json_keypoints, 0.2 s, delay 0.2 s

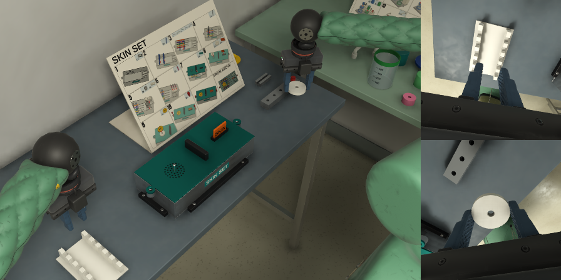R 727 -416 120, 0 0 -100, -47 -88 0, 55. L 647 338 162, 0 0 -100, 19 -98 0, 26. Camera -65 519 1099, 56 -43 -71, -60 -80 1
{"right": {"points": [726.5, -415.3, 240.2, 744.2, -382.6, 120.1, 709.1, -448.9, 120.3]}, "left": {"points": [647.5, 338.3, 282.2, 651.6, 316.1, 162.2, 642.9, 360.8, 162.3]}}

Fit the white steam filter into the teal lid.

{"right": {"points": [721.8, -300.4, 252.5, 731.3, -266.5, 132.4, 710.7, -334.7, 132.6]}, "left": {"points": [647.6, 338.2, 281.7, 651.7, 316.1, 161.7, 643.1, 360.8, 161.8]}}
